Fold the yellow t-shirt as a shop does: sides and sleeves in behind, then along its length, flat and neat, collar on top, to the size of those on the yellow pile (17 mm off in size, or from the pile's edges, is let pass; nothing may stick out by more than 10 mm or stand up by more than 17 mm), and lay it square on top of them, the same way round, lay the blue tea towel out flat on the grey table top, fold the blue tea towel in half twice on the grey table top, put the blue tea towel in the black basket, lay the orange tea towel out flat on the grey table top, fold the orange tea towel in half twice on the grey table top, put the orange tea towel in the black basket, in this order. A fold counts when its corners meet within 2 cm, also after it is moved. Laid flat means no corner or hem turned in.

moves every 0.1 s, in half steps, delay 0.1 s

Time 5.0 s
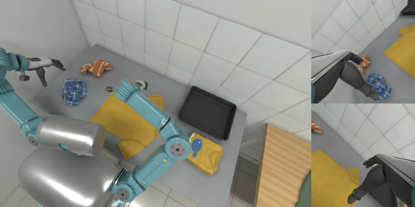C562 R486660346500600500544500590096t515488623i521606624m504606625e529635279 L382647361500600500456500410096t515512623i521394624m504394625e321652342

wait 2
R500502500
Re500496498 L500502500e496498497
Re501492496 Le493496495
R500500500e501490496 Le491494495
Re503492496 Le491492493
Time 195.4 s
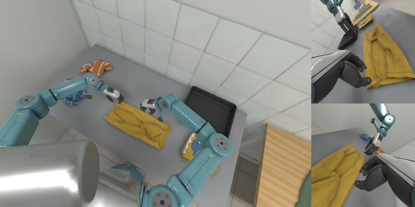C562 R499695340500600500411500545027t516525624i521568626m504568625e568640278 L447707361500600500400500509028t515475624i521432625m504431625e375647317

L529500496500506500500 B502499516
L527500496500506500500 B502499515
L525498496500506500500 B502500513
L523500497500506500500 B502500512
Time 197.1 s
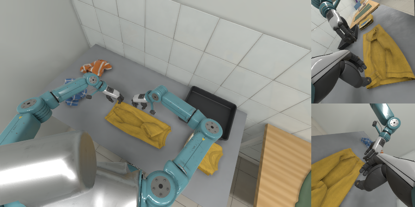C562 R487695347500600500407500536027t516525624i521568626m504568625e562640292 L447707361500600500400500509028t515475624i521432625m504431625e378648313

L500498500
R500498500e502504500 Le495502503
Re504508503 Le491508505
Re506510503 Le489512506
Re505514505 Le487512508
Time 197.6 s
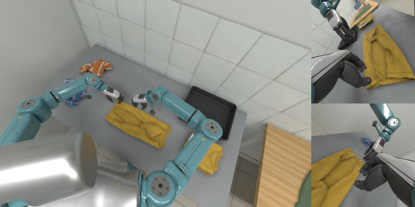C562 R487695347500600500407500535027t516525624i521568626m504568625e563641293 L447707361500600500400500509028t515475624i521432625m504431625e378648314

R500498500e507518505 Le484516510
Re507520507 L500498500e482520512
Re509522507 Le482520513
Re509524509 Le482522513
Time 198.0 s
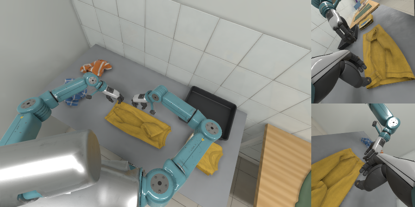C562 R487694347500600500407500536027t516525624i521568626m504568625e564645294 L447707361500600500400500509028t515475624i521432625m504431625e374652316

R500498500e507526509 Le484524516
Re506526511 L500498500e484524516
Re506528511 Le484524516
Re506528511 Le485524516
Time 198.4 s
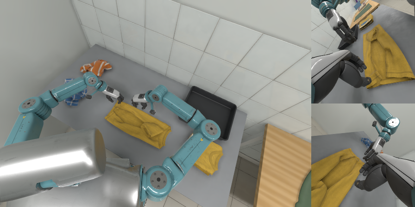C562 R487694347500600500407500536027t516525624i521568626m504568625e566650296 L447707361500600500400500509028t515475624i521432625m504431625e371657319

Re506528513 Le487524516
R500500500e504526513 Le487524516
Re504526513 L500500500e490524515
Re504522511 L500500500e492520513
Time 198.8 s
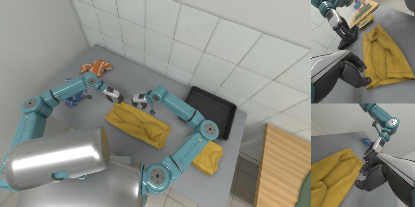C562 R487694347500600500407500536027t516525624i521568626m504568625e567656298 L447707361500600500400500509028t515475624i521432625m504431625e368662322

Re502520510 Le494518511
R500502500e503516508 L500502500e495516509
Re501514506 Le497512508
L500502500
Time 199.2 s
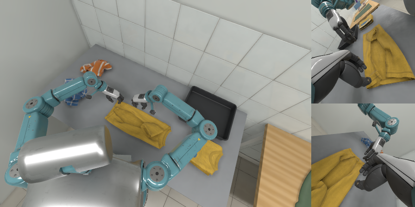C562 R487694347500600500407500536027t516525624i521568626m504568625e568661300 L447707361500600500400500509028t515475624i521432625m504431625e366666325

Re499506504 Le497506504
hold
hold
hold
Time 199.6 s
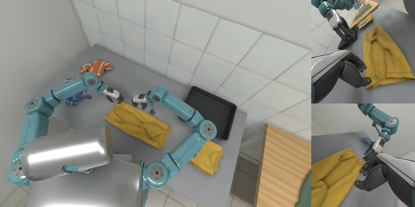C562 R487695347500600500407500536027t516525624i521568626m504568625e568662301 L447707361500600499400500509028t515475624i521432625m504431625e366667326

hold
hold
Lt500498500m500501500
L498500500500498500500t500494499i500503500m500502500
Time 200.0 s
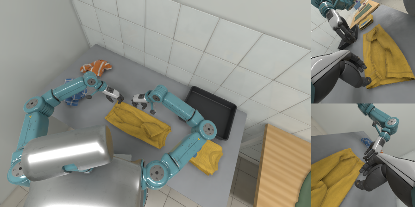C562 R487694347500600500407500536027t516525624i521568626m504568625e568662301 L447707361500600500400500509028t515475624i521432625m504431625e366667326

L496498497500494500500t500498500i500501500m500501500
R500502502 L494498497500492500500t500501500
R500502502500498500500 L494498497500488500500i500499500
L493496495500484500500
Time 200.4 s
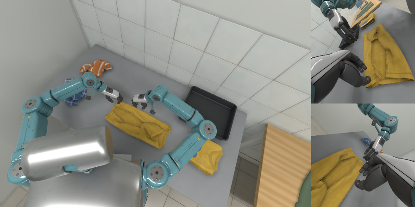C562 R487695348500600500406500535027t516525624i521568626m504568625e568662301 L446707361500600500400500504025t515473624i521433625m504433625e364667325

R502500502500498500500 L489496492500480500500
R501502504500498500500 L487496492500478500500
R499504506500498500500 L485496492500474500500
R499504506500498500500 L485494490500470500500
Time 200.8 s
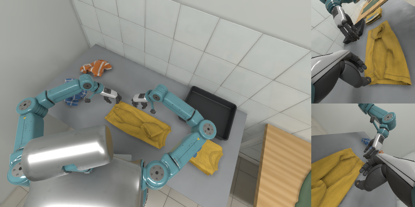C562 R487695348500600500406500534027t516525624i521568626m504568625e567662302 L444706359500600500401500489027t515474624i521433625m504433625e359666323

R497504506500496500500 L486494488500468500500
R497504506 L486494488500468500500
R497504506500498500500 L486496488500468500500
R497504508500498500500 L486496488500466500500e476486486
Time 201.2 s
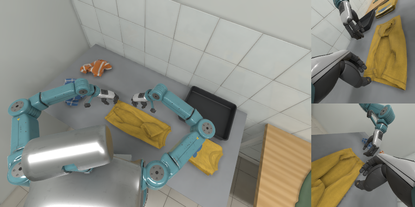C562 R487696349500600500405500532027t516525624i521568626m504568625e567663303 L440704357500600500406500466027t515474624i521433625m504433625e353665321

R497504508500496500500 L488498488500466500500e479486489
R495506505500496500500 L488498488500466500500
R495506507 L490500486498468500500
R495504507500498500500 L490498486500466500500
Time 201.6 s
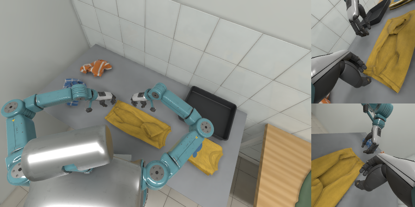C562 R486697351500600500404500529027t516525624i521568626m504568625e565663304 L438704354500600500417500444027t515474624i521433625m504433625e349662318

R495506507500496500500 L492498485500466500500
R493506507500494500500 L494500485500466500500
R488506510 L494502485500464500500
R486508512500496500500 L494502483500464500500
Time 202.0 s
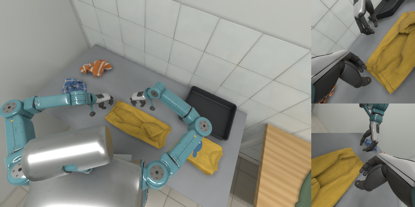C562 R484698353500600500404500527027t516525624i521568626m504568625e564664305 L436704351500600500434500425027t515474624i521433625m504433625e348662318

R484508514500494500500 L495504481498464500500
R482508513500494500500 L495504481498462500500e515494508
R478510515500494500500 L497504481500462500500
R476510515500494500500 L497504479502464500500
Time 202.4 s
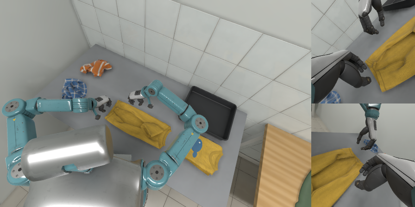C562 R481699355500600500403500523027t516525624i521568626m504568625e560665309 L435704347500600500457500410027t515474624i521433625m504433625e350662319

R475510517500496500500 L497506481500464500500
R475510519500496500500 L498506484500464500500
R473512518500494500500 L500506484500464502500
R471512516500494500500 L500508486500462502500
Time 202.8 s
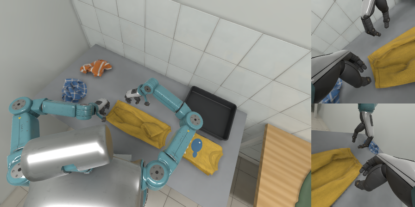C562 R475702359500600499402500519027t516525624i521568626m504568625e555666313 L434705343501600501483501401027t515474624i521433625m504433625e355662322

R471512516502496500500 L502508488498462500500e540500518
R474512514502496500500 L504508488498464500500e538488518
R474514514500494500500 L505508493500466500500e538478516
R474514512 L505510495500466500500e538476514
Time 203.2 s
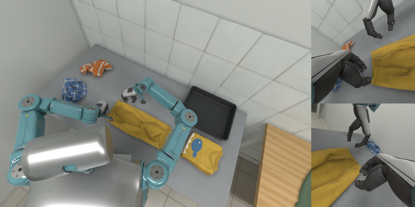C562 R469704362500600500401500515027t516525624i521568626m504568625e549668317 L435707341500600500510500401027t515474624i521433625m504433625e364662325

R474518510500496500500 L505512497500468500500e537478511
R474520510502496500500 L505514497500470502500e537480510
R472522510502496500500 L505516497500470502500e535482509
R471524508500496500500 L507518497500470500500e537482508
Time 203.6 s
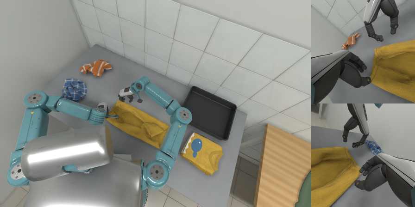C562 R464708365500600500401500512027t516525624i521568626m504568625e543669320 L436709340500600500530500405027t515474624i521433625m504433625e372658328

R471526508 L507522497500470500500e535484507
R473524508500498500500 L505522497500472500500e534484505
R475524506502496500500 L505520495500474500500e532486505
R477522505 L505518497500478500500e530486502
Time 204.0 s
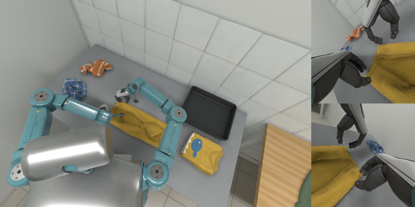C562 R457714366500600500400500510027t516525624i521568626m504568625e537672322 L437714339500600500553500415027t515474624i521433625m504433625e379654329

R479520503500498500500 L504516499500482500500e524488502
R482516501 L504514499500484500500e520492501
R488514502500498500500 L502512498500488500500e516492500
R492508503 L502508498500492500500e512490500
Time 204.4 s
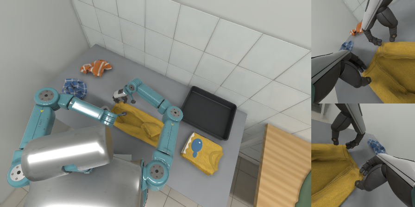C562 R453718367500600500400500508027t516525624i521568626m504568625e533674323 L438718339500600500564500423027t515474624i521433625m504433625e385652330

R494504501 L502504500500494500500e508488499
R496502501 L500502500e506486499
hold
hold
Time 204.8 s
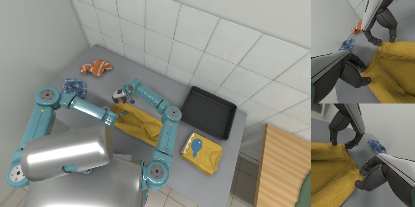C562 R452719367500600500400500508027t516525624i521568626m504568625e531674323 L438719339500600500566500425027t515474624i521433625m504433625e387649330

R500500500
hold
L500502500
R500508500 L502510500
R500516498 L502516500
R502520498 L500520498
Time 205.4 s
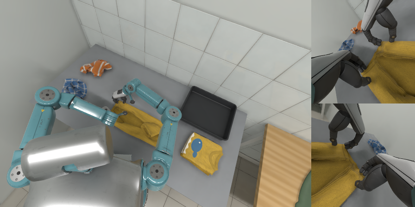C562 R452719367500600500400500508027t516525624i521568626m504568625e531674323 L438719339500600500566500425027t515474624i521433625m504433625e387649330

R502520498 L500518498
L500512498
R500504500
Lm500499500
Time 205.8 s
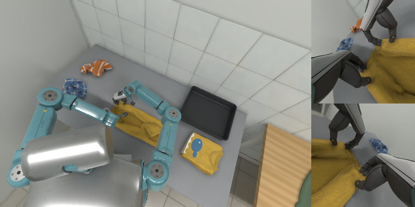C562 R452723367500600500400500508027t516525624i521568626m504568625e531676323 L438723338500600500566500425027t515474624i521433625m504433625e388652330

hold
R500502500
R500504500 L500502500
L500504500
R500506500
Rt499501500 L500504502
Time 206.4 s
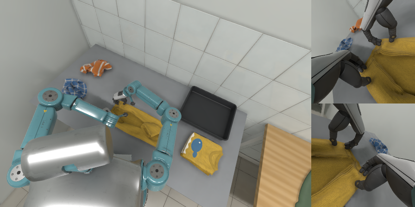C562 R452723367500600500400500508027t516525624i521568626m504568625e531677323 L438723338500600500566500425027t515474624i521432625m504432625e388652330

Ri501500499
R500506500
hold
R502506500 L500504500i501499501
Ri500500501
Lt500500501m500499501
hold
Rt500503500i500499500m500497500 Lt500497500i500504500m500502500
Rt500505500i500496500m500495500 L502504498t500494500i500506500m500505500
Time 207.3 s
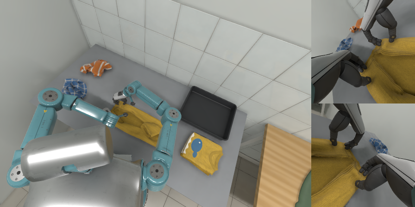C562 R452723367500600500400500508026t515526624i522567625m504568625e531677323 L438723338500600501566501425026t515474625i522433626m504433625e388652330

R506508501 L505504497t500494500i500506500
R508508499t500505500i500496500m500495500 L505504497t500495500i500507500m500505500
R508508499t500505500i500495500m500495500 L505506497t500494499i500507499m500505500
R508508499t500504500m500495500 L503506496t500494499i500507499m500505500
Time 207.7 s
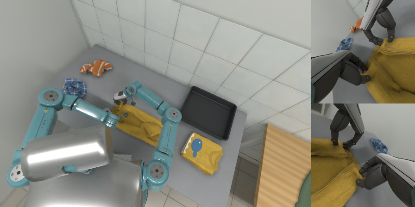C562 R453723367499600500400499508018t515530624i521564625m504563625e532677322 L439723338500600501566501425016t515469625i521438626m504437625e389652330

R508508499t500505500i500495500m500495500 L503504494i500507499m500505500
R508508499t499505500i500495500m500494500 L505504495498500500500t500496500m500505500
R508508499t499505500i500495500m500494500 L505506497t500496500i499505500m500505500
Rt500505500i500494500m500494500 Lt500496500i499506500m500505500
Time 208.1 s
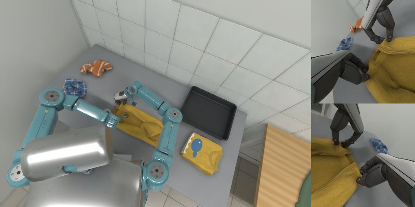C562 R454723367499600500400499508007t515536625i522559626m504556626e533677322 L440723337500600500566500425005t515464624i522445626m504444625e390653330

Rt500506500i499494500m500493500 Lt500495500i500507499m500505500
Rt500506499i499493499m500493499 L500506498t500494500i500508498m500506500
Rt500508499i500498499m500493499 Lt500498499i500503499m500506499
Rt501514496i499491497m501494497 Lt500488496i499509497m500504498
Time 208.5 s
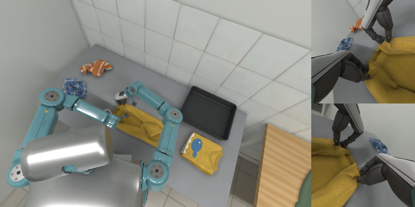C562 R454723367499600500400499508001t515537626i521556626m503552627e533677322 L440723337500600500566500425002t515464626i522448626m504447627e390653330

Rt503528488i499482492m501490494 Lt502472489i497518492m501509495
Rt505540479i498473487m502486491 Lt504460480i496526487m501513492
Rt505541477i497473486m502485491 Lt505457477i495527485m501514492
hold
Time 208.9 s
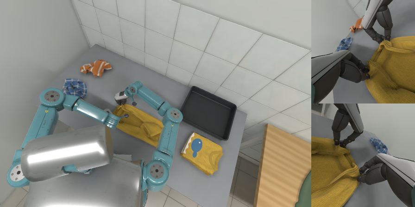C562 R454723367499600500400499508000t516541625i524553626m503549626e533677322 L440723337500600500566500425000t516463625i523449626m505449626e390653330

Rm502487492
hold
R502508502 L498504500i495528485
R497506506500500500500 L494502501500500502500
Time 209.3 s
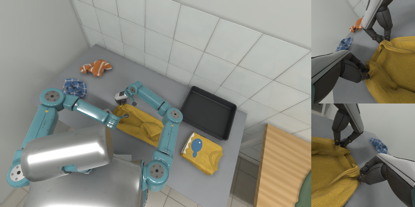C562 R454723367499600500400499508000t515541625i522554626m504549626e533677322 L440723337500600500566500425000t515463625i522449626m503450625e390653330

R491502507502500502500 L487498504501500504500
R482496510503500507500 L481494507501500506500t505458477
R478490513503500507500 L476488511503498508500t505458478
R476486515505500509500 L474486510505498509500
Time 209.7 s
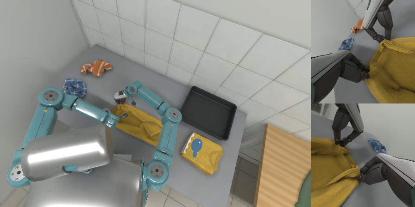C562 R452722368497600501400497507000t515541625i522554626m505550626e532677322 L437722338497600501566503425000t515462625i522449626m503452624e389652330

R476484515505500509500 L474486510505500509500
R476486513505500509500 L474484512505500509500i495529484
R476486513505500507500 L474484512503500508500
R482490512503500507500 L481490507503500507500e494478497
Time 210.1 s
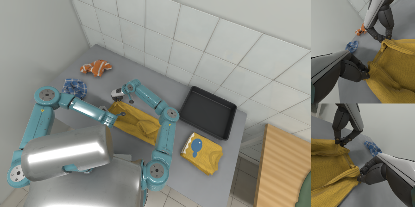C562 R447719372491599505401490507000t515541625i522554626m505549626e529677323 L431719341491599505566510426000t515462625i522448626m503452624e386649330

R487492508 L487494504501500504500e503476496
R495496503502500502500
L498498502
hold
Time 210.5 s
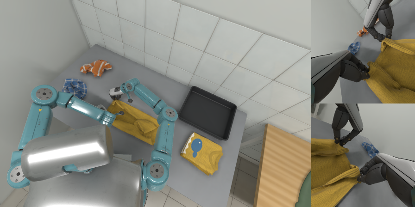C562 R444718373488599506401488507000t515541625i522553626m505549626e526677324 L429717341488599505566512426000t515462625i522448626m503452624e386645329

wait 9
Ri497474486
hold
hold
R498500502 L498500500
R496500501 L496500501502500502500
R492498503500500502500 L491498505
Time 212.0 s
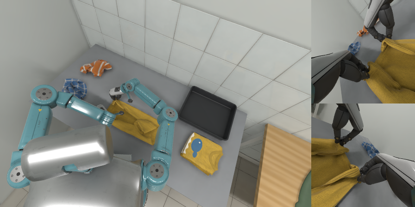C562 R444718373488599506401488507000t515541625i522553626m505549626e526677324 L428717341488599505566512426000t515462625i522448626m503452624e385645329

R485496506 L489496506502500502500
R478494509501500504500 L482494510502500502500
R474492512503502505500 L476494511501500504500
R472492514503502507500 L472492514503502507500
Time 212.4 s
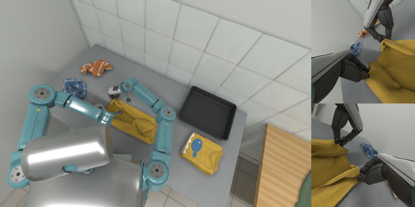C562 R441717374486599506401486507000t515541625i522553626m505549626e524677324 L426717343486599507566514426000t515462625i522448626m503452624e384644329

R467490515503500507500 L469492516505502507500e485474494
R467492515505500507500 L465492517505502507500e489462490
R467492515505502507500 L465492517503502508500e491468491
R470492514505502509500 L467492517503500508500
